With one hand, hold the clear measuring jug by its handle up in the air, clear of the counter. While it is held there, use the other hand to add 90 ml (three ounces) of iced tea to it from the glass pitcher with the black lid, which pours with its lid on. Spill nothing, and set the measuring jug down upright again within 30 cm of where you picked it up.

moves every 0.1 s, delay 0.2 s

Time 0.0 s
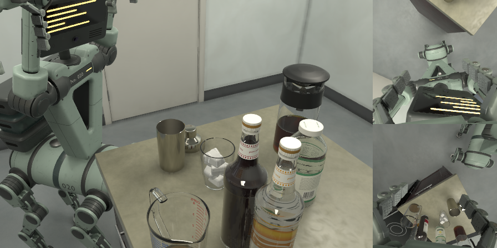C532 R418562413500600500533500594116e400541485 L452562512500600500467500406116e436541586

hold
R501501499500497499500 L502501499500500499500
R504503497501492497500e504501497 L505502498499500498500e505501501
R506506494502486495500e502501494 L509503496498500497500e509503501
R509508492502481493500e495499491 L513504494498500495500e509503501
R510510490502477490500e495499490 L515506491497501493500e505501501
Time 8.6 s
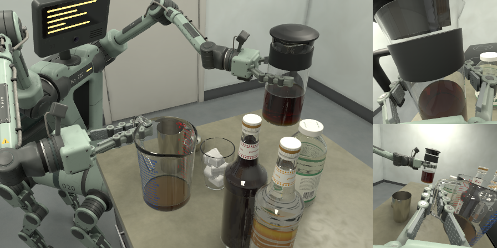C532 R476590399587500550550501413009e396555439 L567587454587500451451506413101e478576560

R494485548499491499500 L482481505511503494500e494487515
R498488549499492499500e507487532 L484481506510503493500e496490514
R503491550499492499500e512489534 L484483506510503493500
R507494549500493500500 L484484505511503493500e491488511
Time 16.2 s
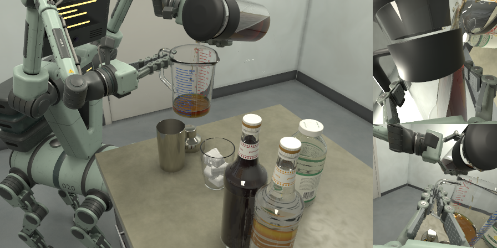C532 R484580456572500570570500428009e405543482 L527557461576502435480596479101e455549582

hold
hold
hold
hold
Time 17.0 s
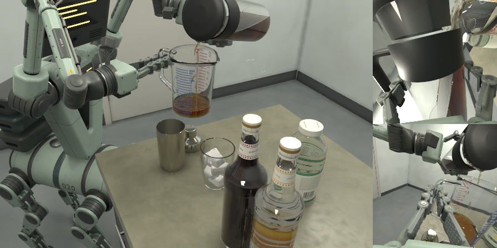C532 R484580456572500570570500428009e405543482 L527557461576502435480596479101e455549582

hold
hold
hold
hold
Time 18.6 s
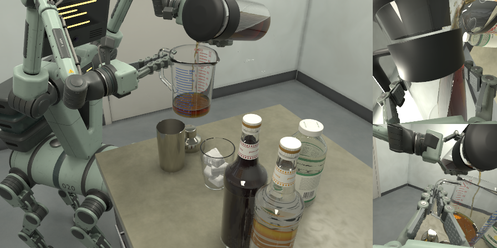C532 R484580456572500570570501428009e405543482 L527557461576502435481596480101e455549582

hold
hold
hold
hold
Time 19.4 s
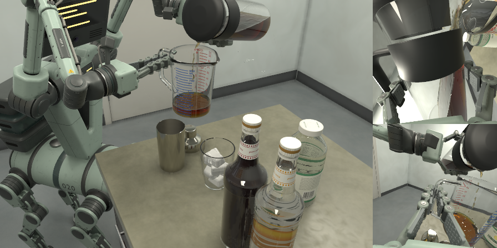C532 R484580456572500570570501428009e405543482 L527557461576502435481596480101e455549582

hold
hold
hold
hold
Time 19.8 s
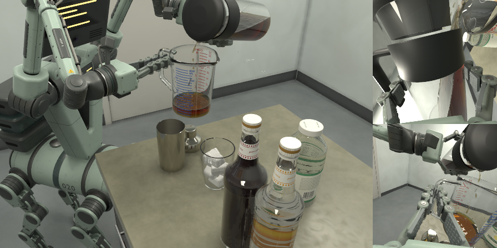C532 R484580456572500570570501428009e405543482 L527557461576502435481596480101e455549582

hold
hold
hold
hold
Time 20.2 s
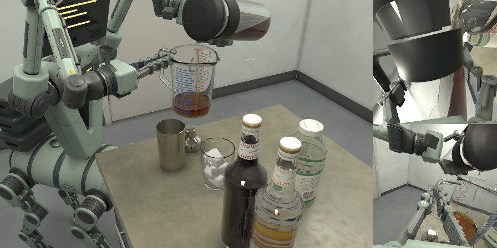C532 R484580456572500570570501428009e405543482 L527557461576502435481596480101e455549582

hold
hold
hold
hold
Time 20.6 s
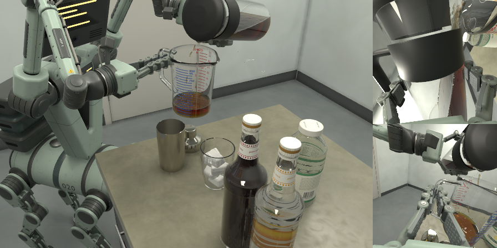C532 R484580456572500570570501428009e405543482 L527557461576502435481596480101e455549582

hold
hold
hold
hold
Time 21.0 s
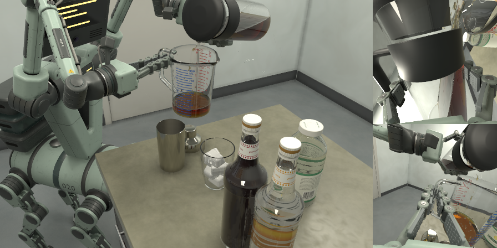C532 R484580456572500570570501428009e405543482 L527557461576502435481596480101e455549582

hold
hold
hold
hold
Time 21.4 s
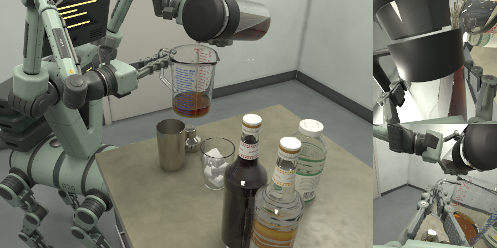C532 R484580456572500570570501428009e405543482 L527557461576502435481596480101e455549582

hold
hold
hold
hold
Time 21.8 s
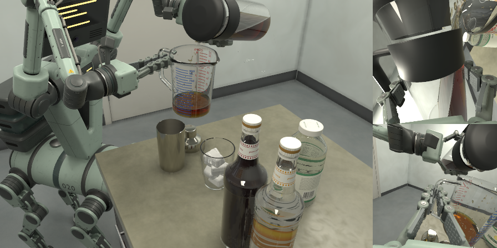C532 R484580456572500570570501428009e405543482 L527557461576502435481596480101e455549582

hold
hold
hold
hold
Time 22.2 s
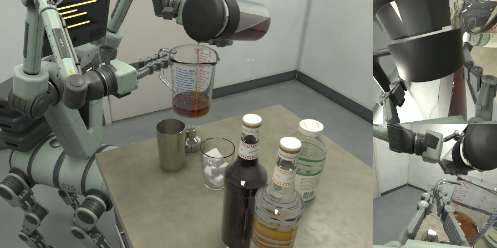C532 R484580456572500570570501428009e405543482 L527557461576502435481596480101e455549582

hold
hold
hold
hold
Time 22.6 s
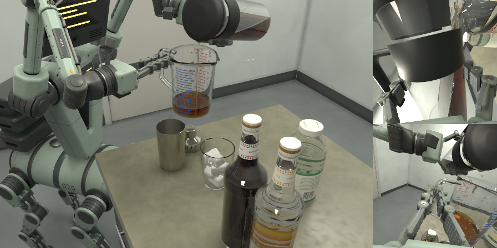C532 R484580456572500570570501428009e405543482 L527557461576502435481596480101e455549582

hold
hold
hold
hold
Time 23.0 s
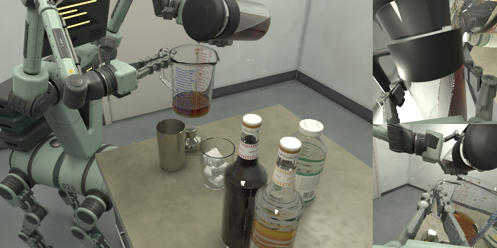C532 R484580456572500570570501428009e405543482 L527557461576502435481596480101e455549582

hold
hold
hold
hold
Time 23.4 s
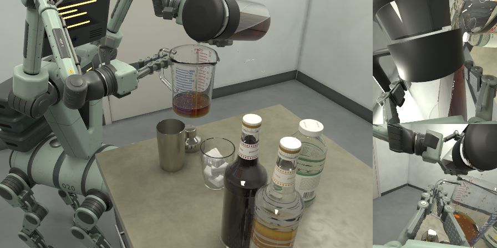C532 R484580456572500570570501428009e405543482 L527557461576502435481596480101e455549582

hold
L499498501500500500500
L499499501499500501500
L499500502498500502500
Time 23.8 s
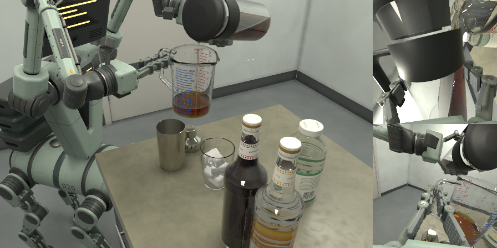C532 R484580456572500570570501428009e405543482 L527557461576502435480596480101e455549582

L499500502498500502500
L499501502497500503500
L499503501495500504500
L499504501494500505500
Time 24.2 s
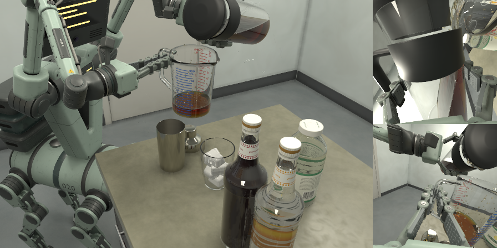C532 R484580456572500570570501428009e405543482 L527557462576502435477594476101e456550583

L501503502494500506500
L508501503493499507500
L516499504492498507500
L518502502492498506500
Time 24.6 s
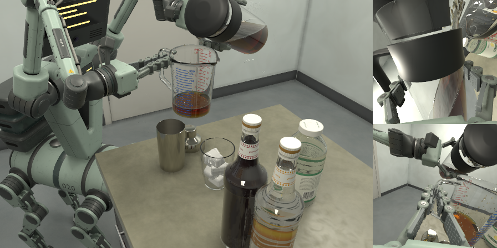C532 R484580456572500570570501428009e405543482 L528560462576502435467587464101e460552584

L516505500492498506500
L514506498492498507500
L514506498491498507500
L514507498491498507500
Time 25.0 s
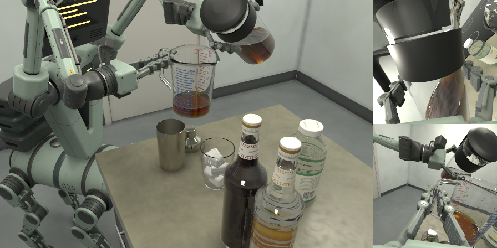C532 R484580456572500570570501428009e405543482 L537562463578502437459577451101e466557584

R498498500 L514508497491498507500
R496498496 L513507497492497506500
R493499492 L512508497492497506500
R490499486 L513508497491498506500
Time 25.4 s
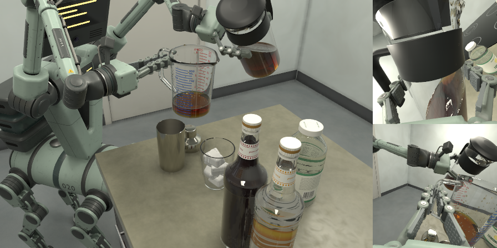C532 R484580456572500570570501428009e405543482 L544567461580501440452562438101e473563581

R488499482 L514509497491498507500
R486499475499501499500 L514509497491498507500
R484500470499502498500 L513509497491497506500
R483501463499503498500 L513510497491497506500
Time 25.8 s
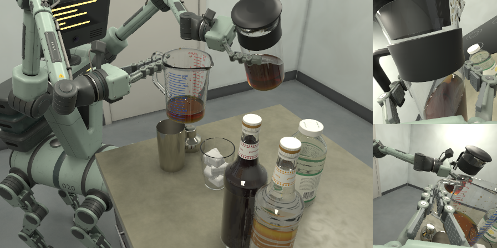C532 R480580449572500570570501428009e404543477 L550572459582501442448546428101e478569578

R484502457500503499500 L513510496490497506500
R487502453500504499500 L514511496491497506500
R491504452499506499500 L515512496491497506500
R496507451499508499500 L516512496490497506500
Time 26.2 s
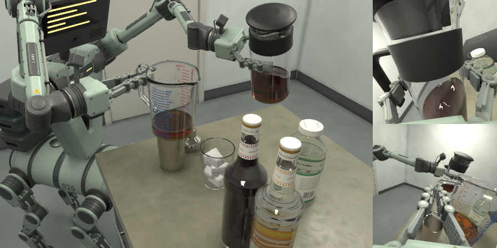C532 R473581431575500567567500425009e403545466 L557577458584500446448528419101e482576573

R500509451500509499500 L517514496490496506500
R505513452500509499500 L519518495491496506500
R509517454500510499500 L520521494492496505500
R513521458500510499500 L520524494495495503500
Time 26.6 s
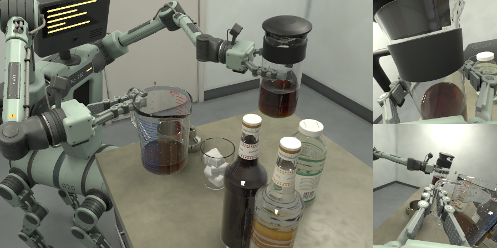C532 R472585412581500559559500419009e403550451 L564584456587500450450512414101e486584568

R515526461499509499500 L519526495498495501500
R515531466499509499500 L516526496500496500500
R514535471499508499500 L512526497500497500500
R512536479499505499500 L508522499500498500500e500511488
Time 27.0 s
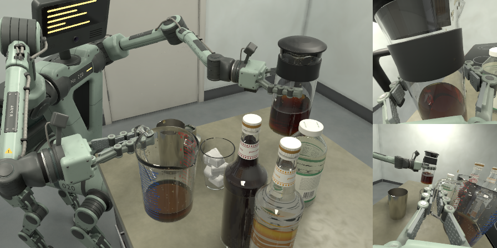C532 R478597390589500546546500411009e406559439 L575597452590500457457501410101e488594559

R509535486499503499500 L505520500e498503491
R505532492 L502516500501499501500e498503494
R502526495 L500513501e501505495
R501520498 L499508501e501504499
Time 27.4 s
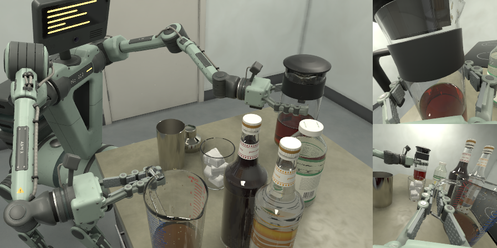C532 R483613381591499540540500409009e411570430 L579608451591499459459501409101e488599554

R500515500 L499505501e501503500
R499510501 L499503501e501502500
R499507501 L499502501500500500500e500500500
R499503501
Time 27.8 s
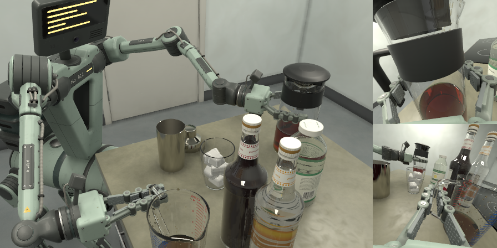C532 R484622380592500540540500408009e413576426 L579613451592500460460501408101e488602553

L499499501
hold
hold
R499499500499500499500 L499497500
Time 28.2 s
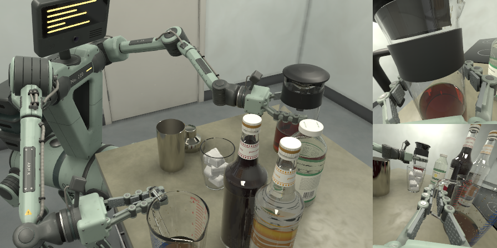C532 R484623381592499540540498408009e414577425 L579614451592500460460500408101e488602553

hold
hold
hold
R500499501501500500524 L499499501500500500515
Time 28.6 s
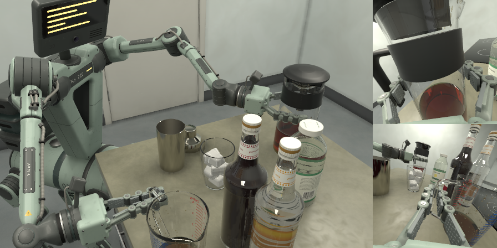C532 R484624380592499540540497408009e413577425 L579614451592500460460500408101e488602553

hold
L500499500500500500500
R499499500500500500500
L499499500
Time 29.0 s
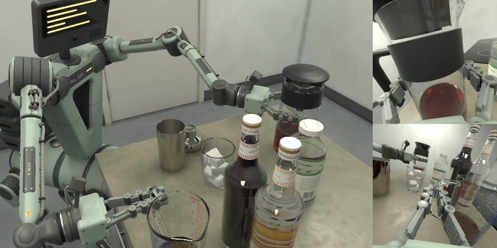C532 R484624381592499540540498408013e414577425 L579614451592500460460500408101e488602553

hold
hold
R497501498501500501500 L496502502
R493501497 L488502505
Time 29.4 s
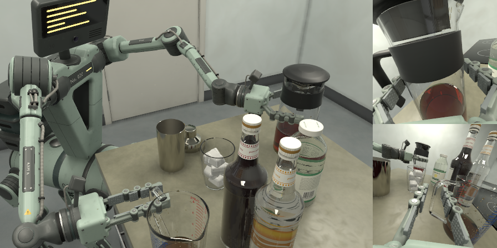C532 R484623381592499540540498408033e414577425 L579613451592500460460500408116e488602553

R487500494501501501500 L478501510
R483500492 L470500513
R478499491 L466500515
R474500489 L464500515
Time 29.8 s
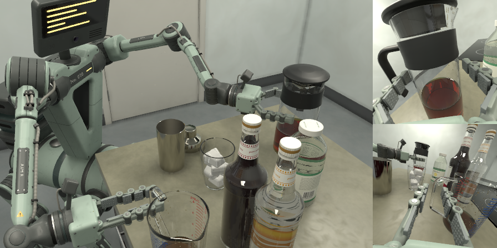C532 R479624378592500539539500408033e412577424 L572614455592500460460500408116e489599558

R474500489 L463500516
R477500490 L465500515
R483500493 L472500512
R489500495 L479500509
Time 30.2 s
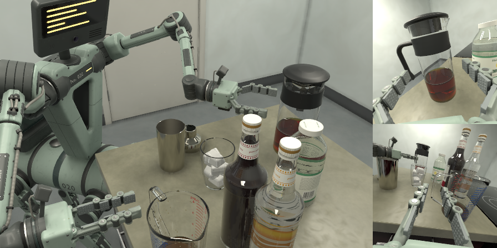C532 R469624374592500539539500408033e407577421 L556614462591500460460500409116e490593567

R494500497 L488500505
hold
hold
hold
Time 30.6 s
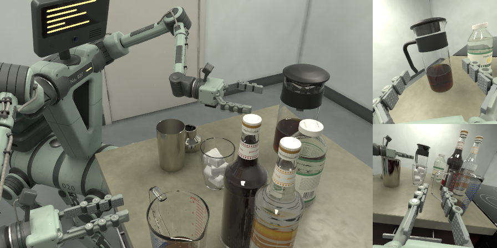C532 R464624372592500539539500408033e404578419 L548614465592500460460500408116e490590571

L500500500
hold
hold
R501501499 L501501499
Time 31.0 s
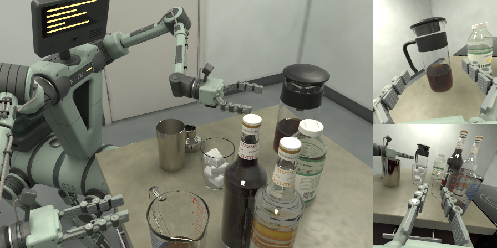C532 R464624372592500539539500408033e404578419 L548614465592500460460500408116e490590571

hold
hold
hold
hold
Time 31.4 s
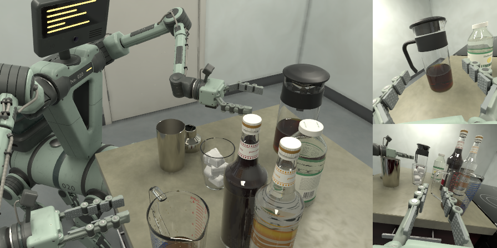C532 R464624372592500539539500408033e405578419 L548614465592500460460500408116e490590571

hold
hold
hold
hold
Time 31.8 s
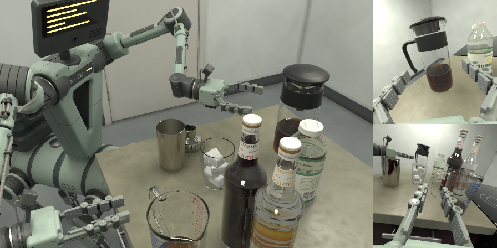C532 R464624372592500539539500408033e405578419 L548614465592500460460500408116e490590571

hold
hold
hold
hold
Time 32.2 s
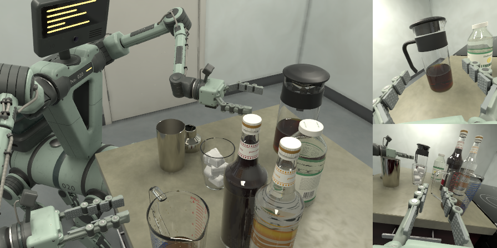C532 R464624372592500539539500408033e405578419 L548614465592500460460500408116e490590571

hold
hold
hold
hold
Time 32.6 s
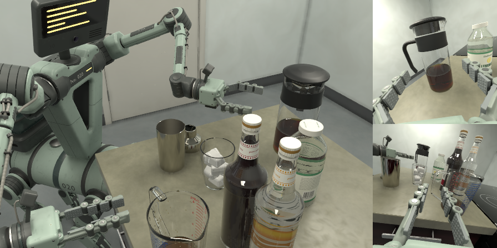C532 R464624372592500539539500408033e405578419 L548614465592500460460500408116e490590571

hold
hold
hold
hold
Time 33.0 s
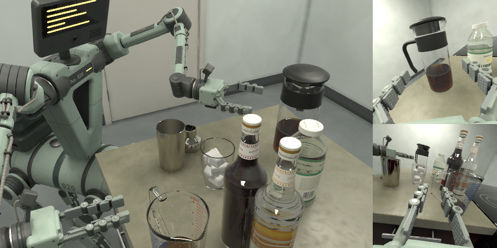C532 R464624372592500539539500408033e405578419 L548614465592500460460500408116e490590571

done
